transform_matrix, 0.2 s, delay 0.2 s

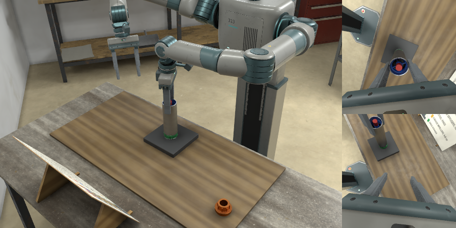R 546 -313 1137, 23 32 -92, 82 -57 0, 80. L 567 -62 1087, 0 0 -100, 87 49 0, 59. Base. Camera 1461 749 1913, -60 -54 -58, -65 76 -4
right matrix: 0.525 0.820 0.227 0.546 0.756 -0.572 0.317 -0.313 0.390 0.005 -0.921 1.137; gripper: 0.080
left matrix: -0.492 0.870 0.003 0.567 0.870 0.493 -0.004 -0.062 -0.005 0.000 -1.000 1.087; gripper: 0.059
base: 0.000 0.000 0.000

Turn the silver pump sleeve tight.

left matrix: -0.491 0.871 0.002 0.564 0.871 0.491 -0.003 -0.062 -0.004 0.000 -1.000 1.087; gripper: 0.071
